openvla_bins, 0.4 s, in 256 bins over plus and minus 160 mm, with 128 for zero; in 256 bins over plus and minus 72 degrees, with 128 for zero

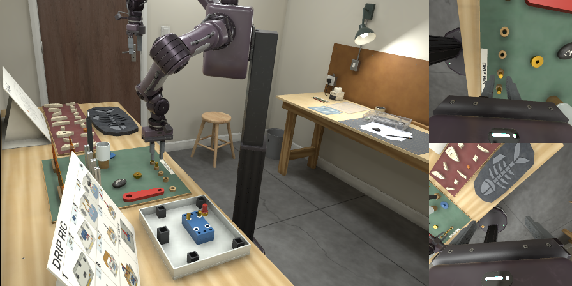R -382 -451 1662, -8 92 39, 12 -38 92, 110. L -225 52 1345, -8 92 38, -88 12 -47, 24. Base. Camera 655, 8 -92 -39

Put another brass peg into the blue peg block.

128 128 127 128 128 128 255 128 129 129 128 128 128 57 128 128 128
